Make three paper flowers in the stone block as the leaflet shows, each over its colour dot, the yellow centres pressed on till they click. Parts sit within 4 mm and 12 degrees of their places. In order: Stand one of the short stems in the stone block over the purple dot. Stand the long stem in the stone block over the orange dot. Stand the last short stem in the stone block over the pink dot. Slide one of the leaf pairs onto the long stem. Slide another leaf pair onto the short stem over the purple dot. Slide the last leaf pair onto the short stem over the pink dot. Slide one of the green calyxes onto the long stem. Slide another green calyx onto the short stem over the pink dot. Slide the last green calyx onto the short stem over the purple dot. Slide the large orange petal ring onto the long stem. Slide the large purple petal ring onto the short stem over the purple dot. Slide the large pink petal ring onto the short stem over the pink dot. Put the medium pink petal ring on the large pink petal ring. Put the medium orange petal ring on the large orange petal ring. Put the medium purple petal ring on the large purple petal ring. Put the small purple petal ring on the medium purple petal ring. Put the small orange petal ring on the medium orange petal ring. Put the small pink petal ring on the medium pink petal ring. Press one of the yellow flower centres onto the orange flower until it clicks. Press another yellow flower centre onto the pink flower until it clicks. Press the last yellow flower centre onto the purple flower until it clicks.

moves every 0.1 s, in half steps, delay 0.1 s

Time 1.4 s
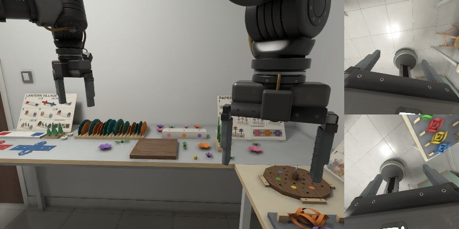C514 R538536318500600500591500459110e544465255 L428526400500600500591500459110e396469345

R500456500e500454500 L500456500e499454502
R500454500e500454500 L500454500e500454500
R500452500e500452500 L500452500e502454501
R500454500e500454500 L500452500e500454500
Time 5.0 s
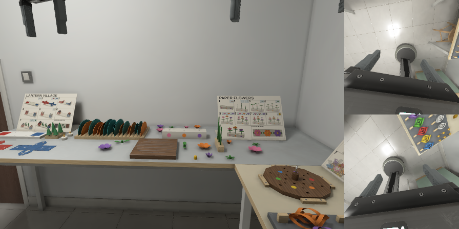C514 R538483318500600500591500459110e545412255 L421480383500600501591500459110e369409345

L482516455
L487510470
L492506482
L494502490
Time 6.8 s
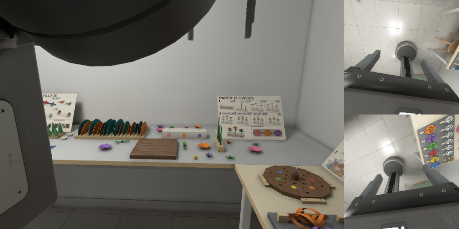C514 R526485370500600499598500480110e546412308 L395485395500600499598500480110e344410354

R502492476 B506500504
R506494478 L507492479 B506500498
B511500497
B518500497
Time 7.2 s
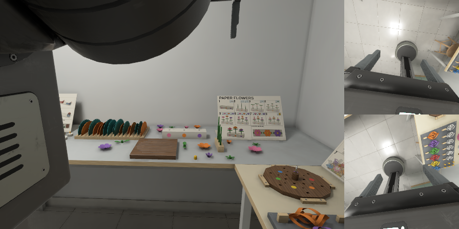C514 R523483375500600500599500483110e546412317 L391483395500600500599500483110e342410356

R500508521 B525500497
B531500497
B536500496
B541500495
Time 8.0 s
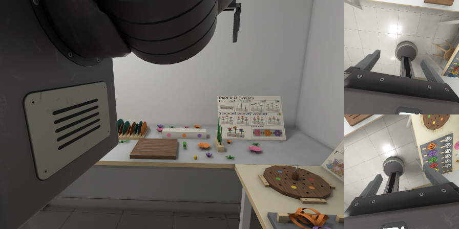C514 R531483401500600500598500481110e552412343 L400483425500600500598500481110e350410387

B562500492
B565500492
B567500492
B569499491
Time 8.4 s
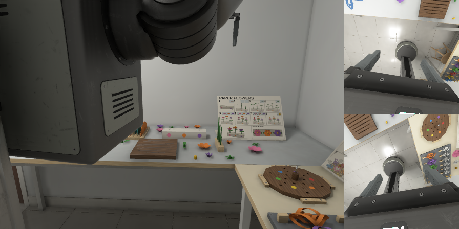C514 R538484427500600500598500479110e559412367 L408484454500600500598500479110e357410415

B571499490
B571499492
B572500493
B574500493
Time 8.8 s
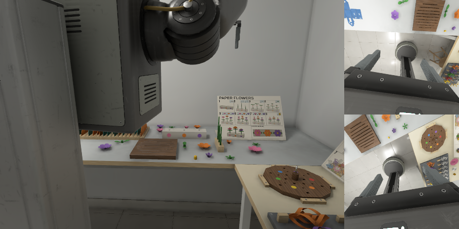C514 R548484454500600500597500476110e567412393 L419484484500600500597500476110e366410447

B573499491
B572499490
B570500493
L501498498 B568500494
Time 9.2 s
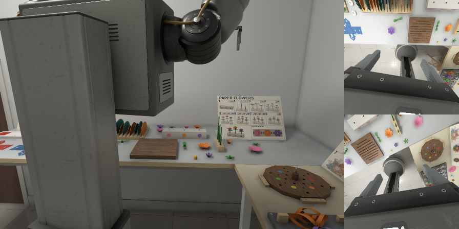C514 R558484482500600500596500474110e576412421 L430484516500600500597500474110e377410480

B566499491
B563499491
B559500494
B556500495
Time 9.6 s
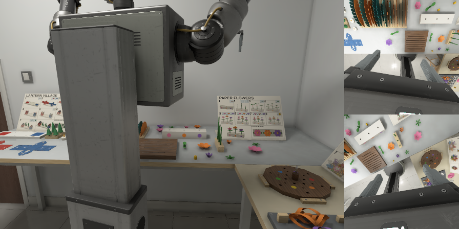C514 R569484507500600500596500471110e584412445 L441484544500600500596500472110e387410510

B552500494
B548500494
R499498497 B542500495
B537500495
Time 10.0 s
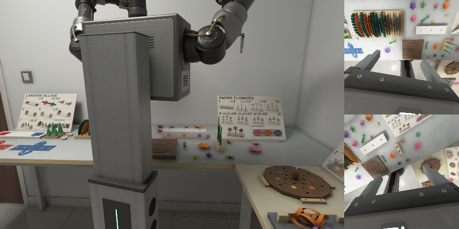C514 R577484528500600500595500470110e591412466 L449484567500600500595500470110e395410533

B533500496
B527500496
B521500497
B515500498
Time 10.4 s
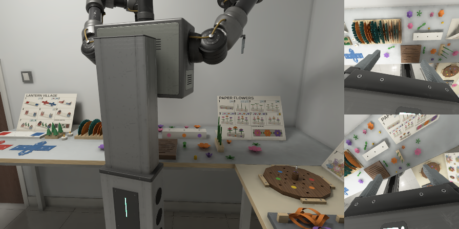C514 R583484540500600500595500469110e596412478 L456484581500600500595500469110e401410547

B509500499
hold
hold
hold
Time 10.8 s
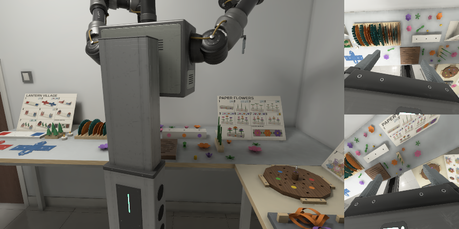C514 R585484544500600500595500468110e598412481 L458484585500600500595500468110e403410552

hold
hold
hold
hold
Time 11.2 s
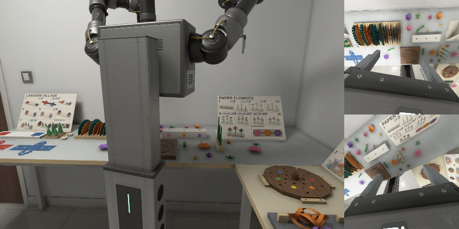C514 R584483543500600500595500468110e598412481 L457484584500600500595500468110e402410552

hold
R499502497
R497516494500496500500
R493534492503488499500
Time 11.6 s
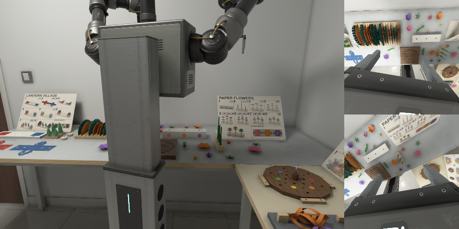C514 R584484543500600500595500468110e598412481 L457484584500600500595500469110e402410552

R488562484505480498500
R486584476505474498460
R483602470507470499460e550546493
R481606469507468499460e545546498
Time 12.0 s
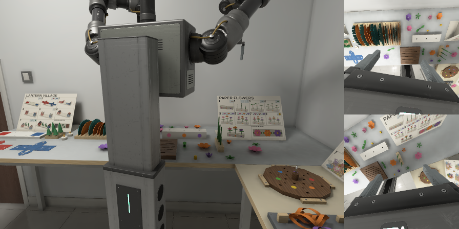C514 R582495541501600503598500480110e604417480 L457484585500600500595500469110e402410552

R481610469507466499460e550562505
R482610471508464502460e553576511
R488610473508466502460
R491612472508466502470e549586514
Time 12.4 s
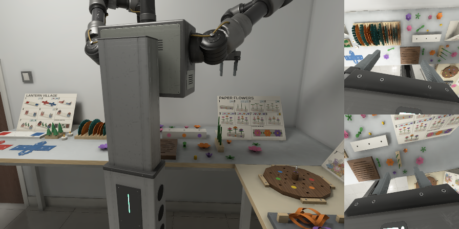C514 R578516535500600508600500503056e614429481 L457484584500600500595500469110e402410552

R493612471508466502500e544594516
R492612473508466502500
R491612475508466502500
R487612474508466502500
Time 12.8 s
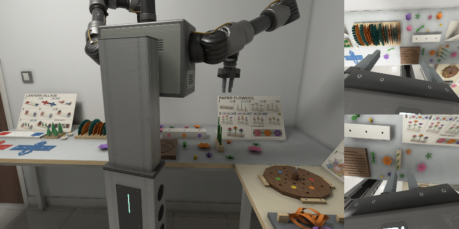C514 R577539529496599512597500526026e622446485 L458484584500600500595500469110e402410552

R485612473507466504500
R482608474507468504500e521606503
R482600479507470504500
R485588482505474503500
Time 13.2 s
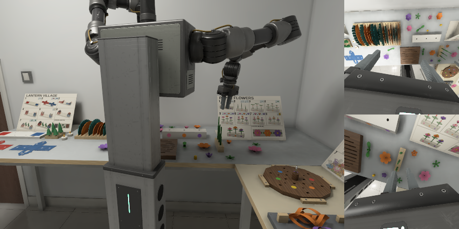C514 R574561524491598516588500547026e628465486 L457484584500600500595500469110e402410552

R489570487503482502500
R491548492
R492528498
R496516500
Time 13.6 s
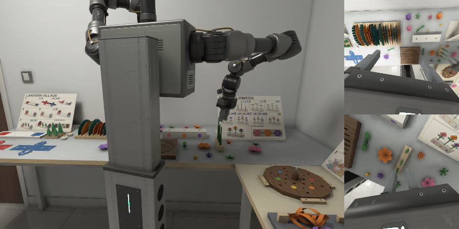C514 R572575522488598517581500558026e629479486 L458484584500600500595500469110e402410552

hold
hold
hold
hold
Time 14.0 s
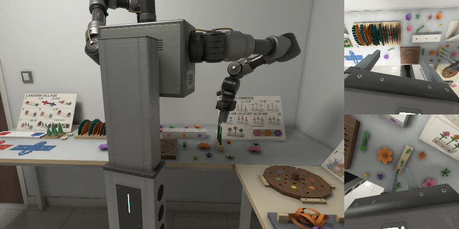C514 R571578522488598517581500558026e629480487 L457484584500600500595500469110e402410552

hold
R499514502
R499530506
R495554509
R493568512
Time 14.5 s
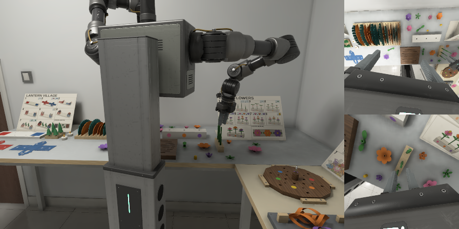C514 R571581522488598517581500558026e629482488 L457484584500600500595500469110e402410552

R491574511e485550523
R491566511
R492550509
R495532504
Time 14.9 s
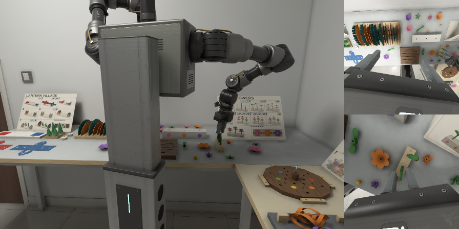C514 R569595525488598516581500558026e626492492 L457484585500600500595500469110e402409552

R498518503
R499510502
R499504502
hold
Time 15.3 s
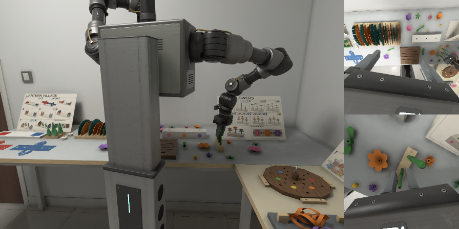C514 R569599525488598517581500558026e625495493 L457484584500600500595500469110e402409552

hold
R500500500500500500481
hold
hold
hold
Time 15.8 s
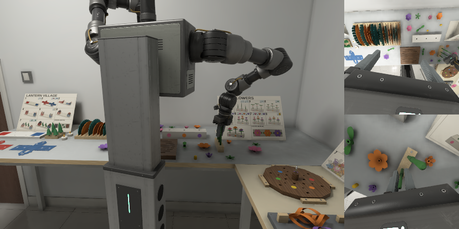C514 R569599525488598517581500558009e625496493 L457484584500600500595500469110e402409552

hold
R500500500500500500497
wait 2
R500482500
R498462499
R495442502
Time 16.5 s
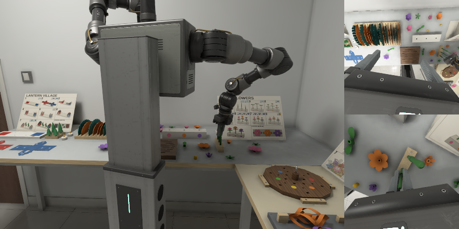C514 R569597525488598517581500558009e625495493 L457484584500600500595500469110e402409552

R485434506500502500500e497450517
R460438521500504500500
R435450539498508499500
R422466562498510499500
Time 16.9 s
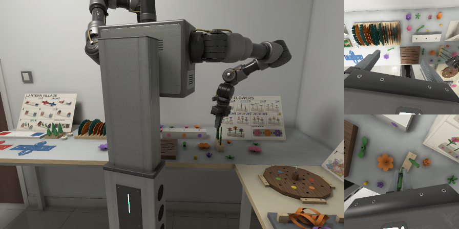C514 R564585528488598517582500557009e624486496 L458484584500600500595500469110e402410552

R423478583500510500500
R440488599500510500500e427482585
R454494607500510500500
R470498611500510500500
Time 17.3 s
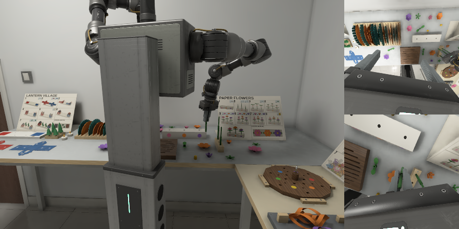C514 R550581545489598518586500551009e611482515 L457484585500600500595500469110e402409552

R480504606500510500500
R488506592500508500500
R492506571
R496504548503502499500
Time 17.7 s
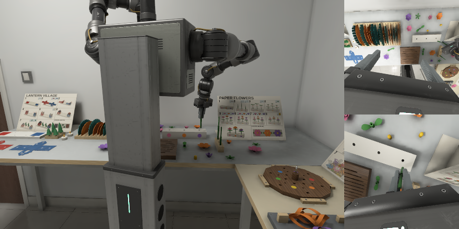C514 R546582564490598517589501545009e600483525 L457484585500600500595500469110e402409552

R498500529
R498500515
R500500509e494492506
Re496496503
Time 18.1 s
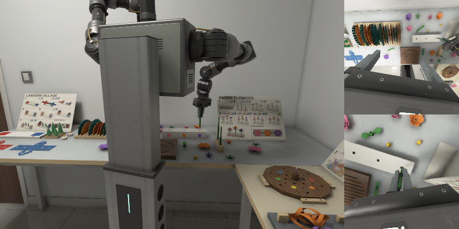C514 R546582570491598519589500545009e597483528 L457484584500600500595500469110e402409552

hold
hold
hold
hold
R498510492499500502500
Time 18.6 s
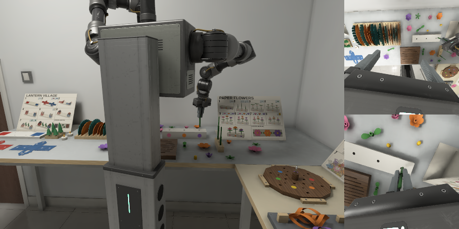C514 R546582570491598519589500545009e596483528 L457484584500600500595500469110e402410552

R494518485501500503500
R494522485
R497522494
R500524500
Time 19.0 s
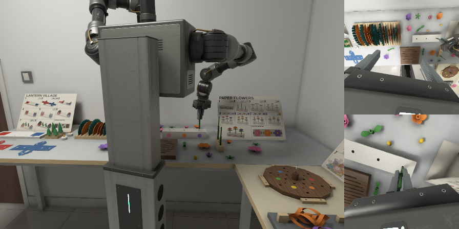C514 R545585568490598519589501545009e597485527 L457484584500600500595500469110e402410552

R500528500
R500538500
R500546500e488530505
R500540500
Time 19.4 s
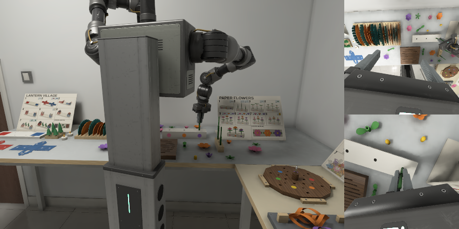C514 R545592568490598519589501545009e597490527 L457484584500600500595500469110e402410552

R500526500
R500512500
hold
hold
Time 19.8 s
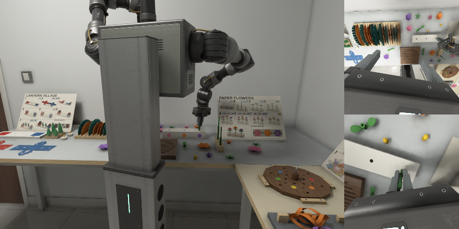C514 R545597568490598519589501545009e595494528 L457484584500600500595500469110e402410552

hold
R501500498500500500517
hold
hold
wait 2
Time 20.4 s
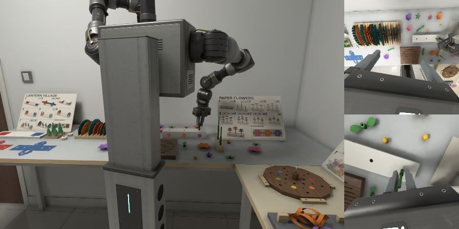C514 R545597568490598519589501545025e595494528 L457484584500600500595500469110e402410552

hold
R500490500
R500476500
R500454500
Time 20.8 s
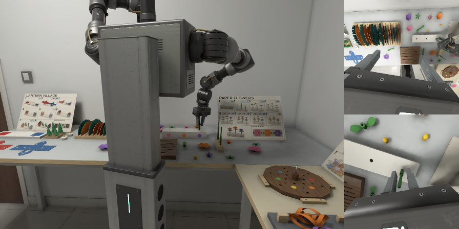C514 R545596568490598519589501545026e595493528 L457484584500600500595500469110e402410552

R500434500
R501422498498500499500
R500426496e505440498 Le498500499
R511436481495496497500
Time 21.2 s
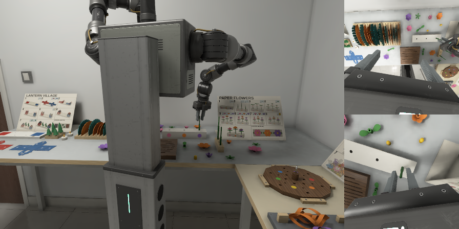C514 R545585568490598519589501545026e597486527 L457484584500600500595500469110e402410552

R523446458491494495500
R538454436488490493500
R548458419488490493500
R558462413486488492500
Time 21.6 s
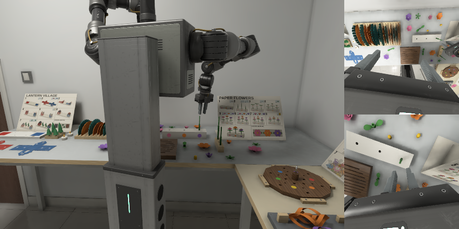C514 R549574561492599514588500548026e601475524 L457484585500600500595500469110e402410552

R565468413484488491500e545460452
R566478423486490492500e537466454
R562490434489490491500e535480458
R553500447491492492500e528494467
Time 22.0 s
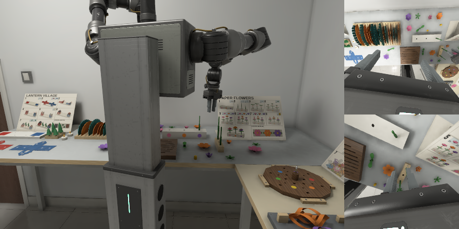C514 R561567545496600505584500555026e610468515 L457484584500600500595500469110e402410552

R538508462493496496500
R523510476495498497500
R511510488
R504506497
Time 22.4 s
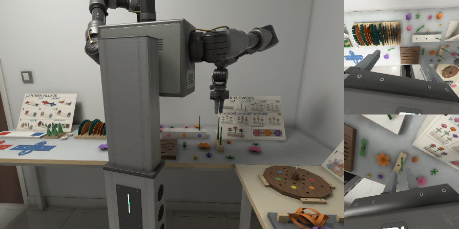C514 R569568536500600500582500558026e615468509 L457484584500600500595500469110e402409552

hold
hold
hold
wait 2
R500514500
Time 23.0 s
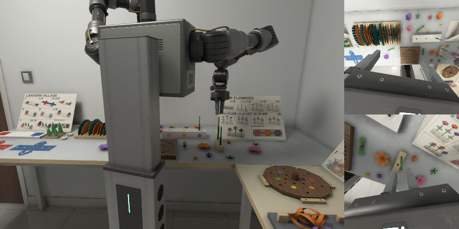C514 R570569536500600500582500558026e615468509 L457484584500600500595500469110e402409552

R500532500
R500556500
R500570500
R500574500
